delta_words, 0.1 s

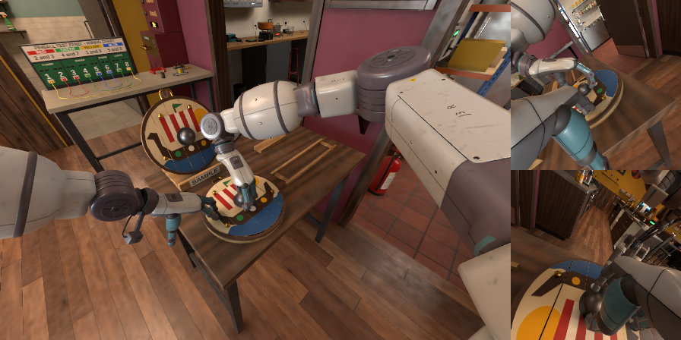R -40 513 459, 0 100 1, 50 1 -87, 49, tips 21 24 153, 30 91 155, 5 95 155. L -188 523 339, 3 100 4, -78 5 -62, 119, tips 21 14 152, 30 -130 154, 6 -131 154. Base. Head -23 41. Camera 1383, 0 65 76, 100 0 0

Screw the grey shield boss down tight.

R down 2 cw 29 tipleft 1 close 16t501509499i499495499m500495499 L left 1 down 8 near 1 tipnear 2 tipleft 2t500500500i500500500m500502501 B500500500
